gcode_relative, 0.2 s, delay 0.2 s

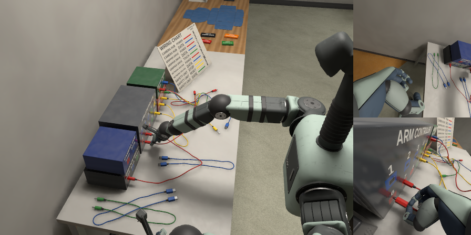R 684 -294 842, 50 20 -84, -3 -97 -24, 0, tips 14 30 91, 16 44 92, 6 37 52, -8 36 47. L 479 316 1152, -11 -84 -53, -63 -35 69, 16, tips 14 -20 90, 14 -59 91, 5 -37 62, -8 -34 55. Base. Camera 338 670 1867, 17 -74 -65, -98 -22 -1

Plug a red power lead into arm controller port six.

T1 G91 G1 X0.0 Y0.0 Z0.0 A0.0 B0.0 C0.0 S0.3
T2 G91 G1 X-0.3 Y0.0 Z0.1 A0.0 B0.0 C0.0 S16.1
